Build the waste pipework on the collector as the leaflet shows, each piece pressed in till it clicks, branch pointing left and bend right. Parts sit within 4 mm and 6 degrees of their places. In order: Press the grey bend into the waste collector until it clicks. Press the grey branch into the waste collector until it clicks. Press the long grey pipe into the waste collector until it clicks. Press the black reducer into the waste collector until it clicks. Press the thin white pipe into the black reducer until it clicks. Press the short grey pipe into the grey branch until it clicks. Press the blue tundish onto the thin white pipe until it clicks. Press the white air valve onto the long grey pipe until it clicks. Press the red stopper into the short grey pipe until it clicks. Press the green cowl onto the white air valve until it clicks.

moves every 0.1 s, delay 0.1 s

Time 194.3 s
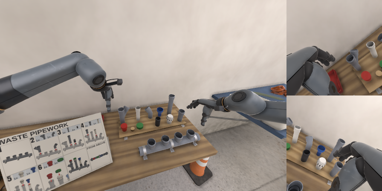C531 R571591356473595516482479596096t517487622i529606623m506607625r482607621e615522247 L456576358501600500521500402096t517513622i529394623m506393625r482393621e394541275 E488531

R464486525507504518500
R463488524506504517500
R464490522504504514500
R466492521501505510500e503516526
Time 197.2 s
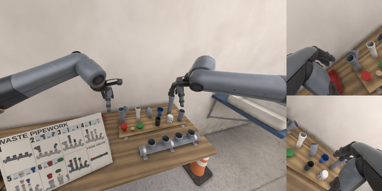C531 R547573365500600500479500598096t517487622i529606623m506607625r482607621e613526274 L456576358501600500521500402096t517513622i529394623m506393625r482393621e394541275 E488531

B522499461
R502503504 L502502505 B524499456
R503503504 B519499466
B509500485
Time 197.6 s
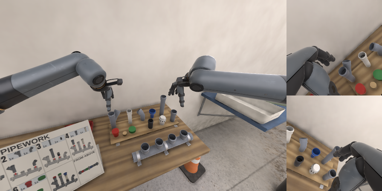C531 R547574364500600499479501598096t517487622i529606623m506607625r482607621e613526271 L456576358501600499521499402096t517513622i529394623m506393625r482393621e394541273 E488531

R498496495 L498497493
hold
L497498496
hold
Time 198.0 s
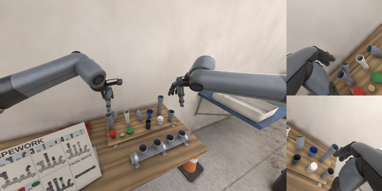C530 R547573365500600500479500598096t517487622i529606623m506607625r482607621e614527275 L456575358501600500521500402096t517513622i529394623m506393625r482393621e395541276 E488531

hold
hold
hold
hold
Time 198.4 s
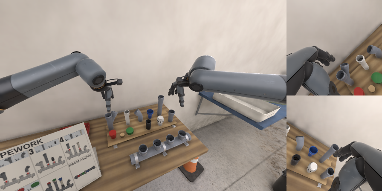C531 R547574365500600500479500598096t517487622i529606623m506607625r482607621e613526273 L456576358501600500521500402096t517513622i529394623m506393625r482393621e394541275 E488531

hold
E502502
E517519
E543546
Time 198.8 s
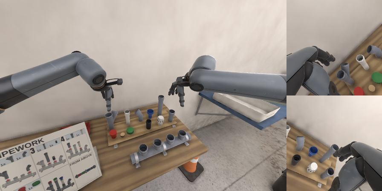C532 R549573364500600500481500598096t517487622i529606623m506607625r482607621e614526271 L459575359501600500519500402096t517513622i529394623m506393625r482393621e395540277 E489532

E567572
E577582
E565569
hold
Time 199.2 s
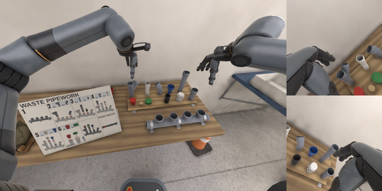C550 R587566347500600500510500600096t517487622i529606623m506607625r482607621e622519239 L499568368501600500490500400096t517513622i529394623m506393625r482393621e414534308 E505550

hold
hold
hold
hold
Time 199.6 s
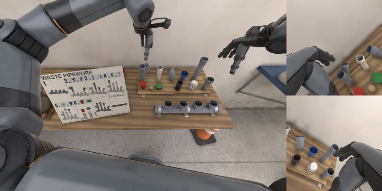C554 R594565342500600500516500599096t517487622i529606623m506607625r482607621e622518233 L507567369501600500484500401096t517513622i529394623m506393625r482393621e419532314 E509553

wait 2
E495498
E473489
E443476
E416464
E405460
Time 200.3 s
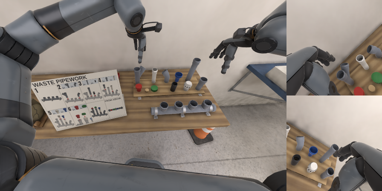C550 R577566354500600500502500600096t517487622i529606623m506607625r482607621e621519249 L487568368501600500498500400096t517513622i529394623m506393625r482393621e408533301 E501550

E417464
E446477
hold
hold
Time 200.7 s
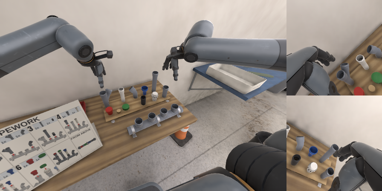C542 R533569371500600500469500595096t517487622i529606623m506607625r482607621e608522286 L443571354501600500531500405096t517513622i529394623m506393625r482393621e390536265 E482542

hold
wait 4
Lr500502500
Lr502520501
Lr504551488
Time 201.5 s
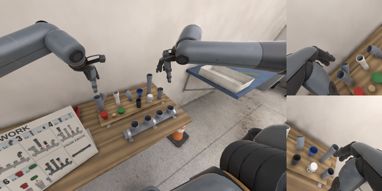C541 R530569371500600500467500594096t517487622i529606623m506607625r482607621e607522288 L441572353501600500533500406096t517513622i529394623m506393625r482395621e389537263 E481541

Lr505562459
Lr503545449
hold
hold
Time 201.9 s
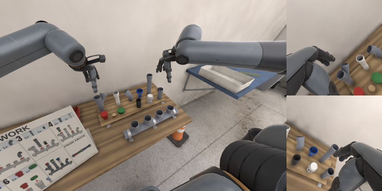C541 R530569371500600500467500594096t517487622i529606623m506607625r482607621e607522288 L441572353501600500533500406096t517513622i529394623m506393625r487460578e389537263 E481541

Lr500500494
Lr500499496
Rr500499500
Rr502480501
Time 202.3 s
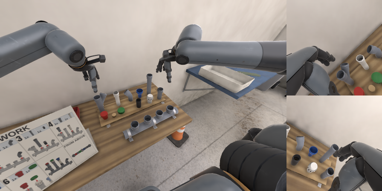C541 R530569371500600500467500594096t517487622i529606623m506607625r482607621e607522288 L441572353501600500533500406096t517513622i529394623m506393625r487460568e389537263 E481541

Rr504448488
Rr505437459
Rr503457448
Rr501484459
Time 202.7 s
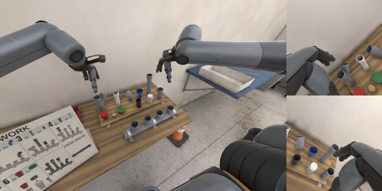C541 R530569371500600500467500594096t517487622i529606623m506607625r487546597e607522288 L441572353501600500533500406096t517513622i529394623m506393625r487460567e389537263 E481541

hold
Rr500500494
R499500500t500502501i500498501m500497500
R494501503500501500500t500508502i499492501m500492500
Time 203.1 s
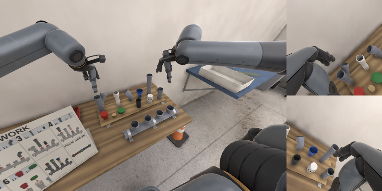C541 R530569371500600500467500594096t517487622i529606623m506607625r487540567e607522288 L441572353501600500533500406096t517513622i529394623m506393625r487460567e389537263 E481541

R487502507500503500500t500511502i499489501m500488500
R477507513500506500500t500510501i499488500m500488500
R468513518500508500500t500512500i499489500m500488500
R463519521500509500500t500505500i500498500m500498500
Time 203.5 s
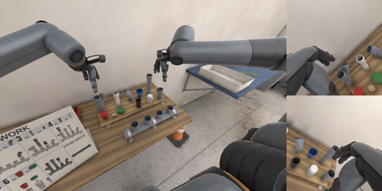C541 R522571376500600500473501596078t517499624i528593625m506594625r487540567e598517297 L441571353501600500533500406096t517513622i529394623m506393625r487460567e389537263 E481541

R461523522500509500500t500521500i499491501m500491500r500500498
R461525522501509500500t500502500i500498500m500497500r500499500e456493531
R461526521501510500500t500510500i500494500m500494500r500500499e454497529
R462526521501510500500t500493499i500502499m500501500r500500501e453503527
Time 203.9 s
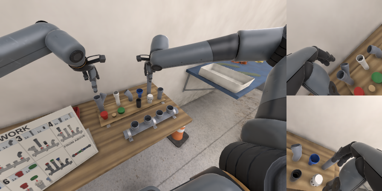C541 R505581385501600499487501599058t517511624i527586625m506587625r487540566e579514311 L441571353501600500533500406096t517513622i529394623m506393625r487460567e389536263 E481541

R462527521501509501500e453508525
R463528521501509501500
R463529521501510500500i500501500
R464530521501510500500
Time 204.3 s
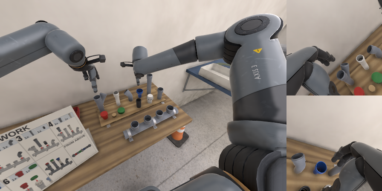C541 R489594395500600499502501600065t517506623i527588624m506587625r487540567e557520321 L441572353501600500533500406096t517513622i529394623m506393625r487460567e389537263 E481541

R464530520501510500500
R468530518501509500500
R472529516501508501500e457529504
R480523512501506501500
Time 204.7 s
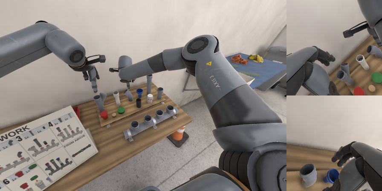C541 R474607403500600499516501599065t517506623i527588625m506587625r487540567e537533325 L441572353501600500533500406096t517513622i529394623m506393625r487460567e389537263 E481541

R489515507501504500500
R496507503
hold
hold
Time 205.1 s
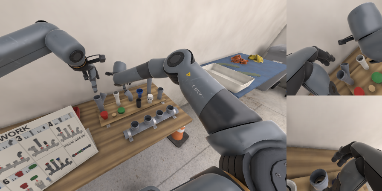C541 R469613406500600500521500598065t517506623i527588625m506587625r487540567e531537325 L441571353501600500533500406096t517513622i529394623m506393625r487460567e389536263 E481541

hold
hold
hold
R500501500
R500504500
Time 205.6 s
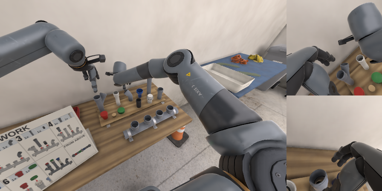C541 R469613406500600500521500598065t517506623i527588625m506587625r487540567e531537325 L441571353501600500533500406096t517513622i529394623m506393625r487460567e389537263 E481541

R499508500
R498512500
R498516500
R499520500
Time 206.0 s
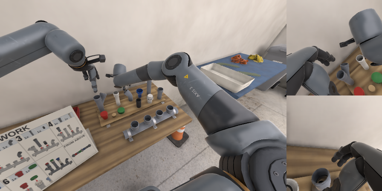C541 R468618406500600500521500598065t517506623i527588625m506587625r487540567e530541325 L441571353501600500533500406096t517513622i529394623m506393625r487460567e389537263 E481541

R500521500
R500521499
R500516500e494507499
R500510500t500504500i500496500m500497500e497504499
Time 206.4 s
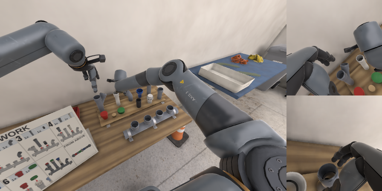C541 R468627406500600500521500598065t517506623i527588625m506587625r487540567e528546325 L441571353501600500533500406096t517513622i529394623m506393625r487460567e389536263 E481541

R500504500t500510500i499491500m500492500e498502500
R501502500t500513500i499488500m500488500e499501500
Rt500512500i499488500m500488500
Rt500510500i499488500m500488500
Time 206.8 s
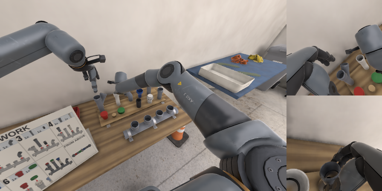C541 R468628406500600500521500598044t517516624i526577625m506576625r487540567e527546325 L441571353501600500533500406096t517513622i529394623m506393625r487460567e389536263 E481541

Rt500497500i500501500m500491500
R500500499t501515498i500493499m500494498r500500499
R500500499t503534490i499485496m500487494r500500497
R500496499t505547483i498478494m500481491
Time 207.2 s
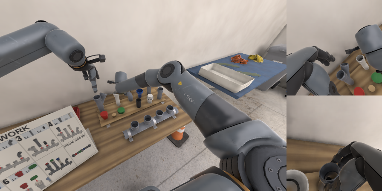C541 R468628406500600500521500598041t516517624i526575625m506574625r487540566e527546325 L441571353501600500533500406096t517513622i529394623m506393625r487460567e389536263 E481541

R500489499t505544483m500480492r500500497 L499500500t500497501i500502501m500503500
R501479499500497500500t506545482i498475493m500477491r500500497 L495502505500497500500t500492502i499508501m500508500
R503472498500493500500r500500497 L490504511500492500500t500488502i499511501m500512500
R507469497500485500500r500500497 L483509519500486500500t500490501i499512500m500512500
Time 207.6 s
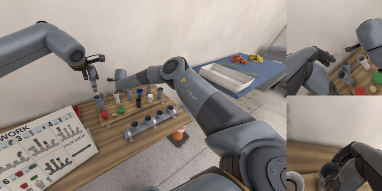C541 R469620406500600500516500599039t516519623i526575625m506574624r487540562e532541326 L438572356501600500538499408088t517506624i528402625m506400625r487460567e390537264 E481541

R511470495499478500500 L476515527500481500500t500489500i499511500m500512500
R516473493499473500500r500501497e541474499 L474523530500479501500t500497500i500502500m500502500
R519476492500470501500e543477497 L474529529500478501500t500481500i499509500m500509499r500500498
R522478490500470501500e544482494 L477535525501476501500t500498500i500502500m500503500r500500499
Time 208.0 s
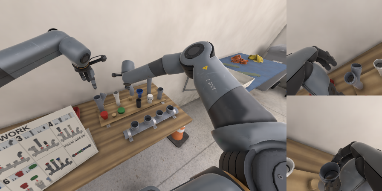C541 R475608403500600500477500597039t516519623i526575625m506574624r487541558e549530325 L427582368501600499565499424068t517495624i527411625m506410624r487460567e397540272 E481541

R523479489499469500500r500501498e541487492 L481540520501476501500t500498499
R524480489499469500500e537492492 L486542514500478501500t500505499i500499500r500500501
R524482489499470500500e535497491 L491541509500480501500
R525483488500469500500e533503492 L495532505501485501500
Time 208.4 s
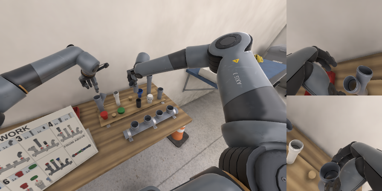C541 R485599398500600500436500577039t516519623i526575625m506574624r487542557e566526321 L421600375500600499587499450063t517493623i527413625m506413625r487460567e406547280 E481541

R526484488500469500500e530508493 L498520502501490500500
R526484487499469500500e525512495 L499510500
R526485487499469500500e519511496
R526486487499469500500
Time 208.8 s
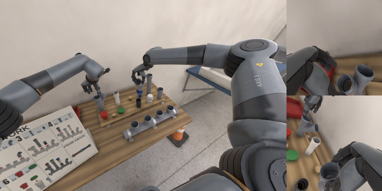C541 R497592392500600501408500539039t516519623i526575625m506574624r487542557e577529319 L420606376500600500591500458064t517494623i527413625m506413625r487460567e408549282 E481541

R526487487499469500500
R527488487499469500500
R528489487498469500500
R528490487498469500500
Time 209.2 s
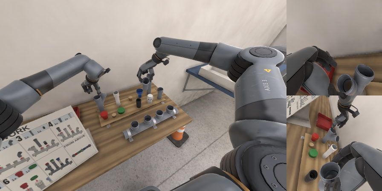C541 R509587386500600501400500493039t516519623i526575625m506574624r487542557e581534318 L420606376500600500591500458064t517494623i527413625m506413625r487460567e408549282 E481541

R527490487499469500500e496503503
R528491486499469499500e495501503
R528492486499469499500e494500503
R529494486499469500500e495500503
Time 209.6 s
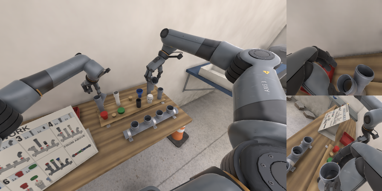C541 R521583381500600501414500448039t516519623i526575625m506574624r487542557e580534319 L420606376500600500591500458064t517494623i527413625m506413625r487460567e408549282 E481541

R529496486499469500500
R529498486499469499500
R529500486499469499500
R529503486499469499500
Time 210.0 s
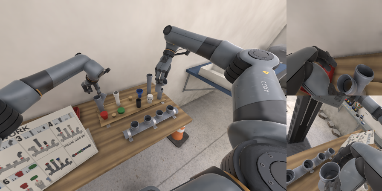C541 R534581374499600501447500415039t516519623i526575625m506574624r487542557e581535319 L420606376500600500591500458064t517494623i527413625m506413625r487460567e408549282 E481541

R529506486499469499500e505500497
R527510487499469499500e505494495
R525515487499469499500t507545482r500501500e504488494
R522520489499470499500e503491496
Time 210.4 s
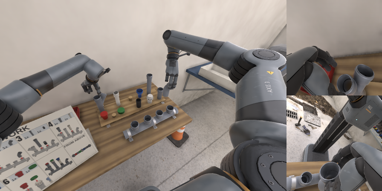C541 R545586369499600501492501400039t516519623i526575625m506574624r486542556e583533317 L420606376500600500591500458064t517494623i527413625m506413625r487460567e408549282 E481541

R517523491499470499500e504499497 L500500500
R512526494500471500500e504504499
R508526496500473500500
R505520497500480500500
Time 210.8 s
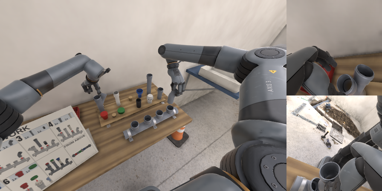C541 R551597366500600500535500406039t517519624i526575625m506574624r486543556e585534316 L420606376500600500591500458064t517494623i527413625m506413625r487460567e408549282 E481541

R502513498500487500500
R500506499
R499501500500498499500
hold
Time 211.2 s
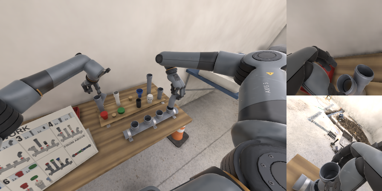C541 R552601365500600500547500411039t517519624i526575625m506574624r486543556e585535316 L420606376500600500591500458064t517494623i527413625m506413625r487460567e408549282 E481541

R500500500
hold
R501501499501501501500
R501503499501501502500
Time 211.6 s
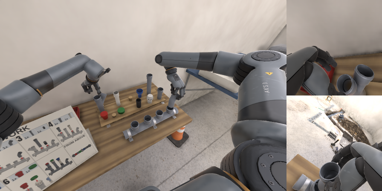C541 R552601365500600500546500411039t517519624i526575625m506574624r486543556e586535316 L420606376500600500591500458064t517494623i527413625m506413625r487460567e408549282 E481541

R501505499501501502500
R501506499501500502500
R501508499501500502500
R501511499
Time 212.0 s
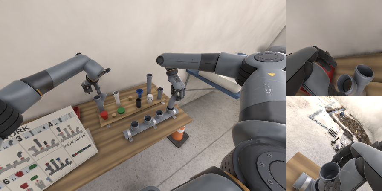C541 R552604365497600502546503411039t517519624i526575625m506574624r486543556e587536315 L420606376500600500591500458064t517494623i527413625m506413625r487460567e408549282 E481541

R501513500
R500516500
R500517500
R500517500
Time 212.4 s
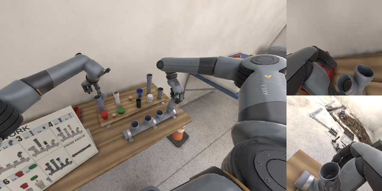C541 R553611365497600502546503411039t517519624i526575625m506574624r486543556e587538316 L420606376500600500591500458064t517494623i527413625m506413625r487460567e408549282 E481541

R500517499e498502501
R500515499
R500515500
R500517501
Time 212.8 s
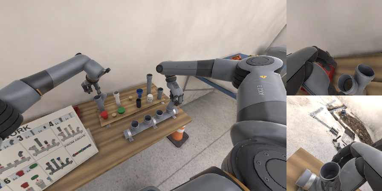C541 R553614366497600503546504411040t517518623i526575624m506573624r486543556e586539318 L420605377500600500591500458064t517494623i527413625m506413625r487460567e409549284 E481541

R500514501
R500509501
R499503501 L500501503
R499497501
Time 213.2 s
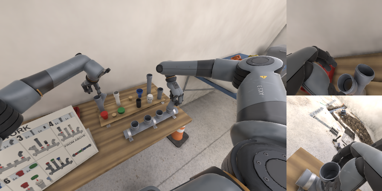C541 R552613366497600503546504411040t517518623i526575624m506574624r486543556e586539317 L420605376500600500591500458064t517494623i527413625m506413625r487460567e408549283 E481541

R500497501 L500500501
Rt505545482
hold
R500497500
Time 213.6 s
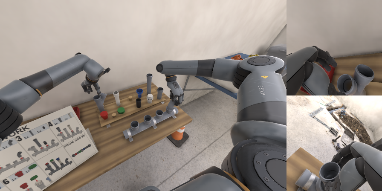C541 R553613365496600502546504411039t516519623i526575625m506574624r486543556e586538316 L420605376500600500591500458064t517494623i527413625m506413625r487460567e408549282 E481541

hold
Rt504535489i498481495m500482494
R500498500t501512498i499493499m500494498 L501502500
R500499500t500499500i500501500m500501500 L501504500
R499499500500500500500t500499500i500501500m500501500 L501508500500499500500
